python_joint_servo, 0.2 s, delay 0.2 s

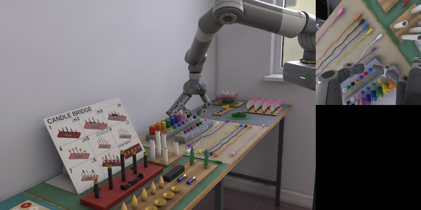R joints -12 70 -62 109 -81 -69 103, 483 -294 157, 3 1 -100, 100 9 3, 19, tips 0 -23 157, 30 122 159, 0 20 160, -30 122 159. Torso joints 916. Base. Camera 798 1182 570, -9 -97 -23, -99 10 -4
arm.servo_j([-0.205, 1.225, -1.081, 1.906, -1.409, -1.197, 1.803])
arm.gripper.move(0.019)
arm.move_thumb(0.000, -0.023, 0.157)
arm.move_index(0.030, 0.122, 0.159)
arm.move_middle(0.000, 0.020, 0.160)
arm.move_ring(-0.030, 0.122, 0.159)
torso.move(0.916)
base.move(0.000, 0.000, 0.000)

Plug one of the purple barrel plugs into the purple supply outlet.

arm.servo_j([-0.172, 1.370, -0.919, 1.820, -1.242, -1.010, 2.130])
arm.move_thumb(0.000, -0.022, 0.158)
arm.move_index(0.030, 0.125, 0.156)
arm.move_ring(-0.030, 0.125, 0.156)
torso.move(0.917)
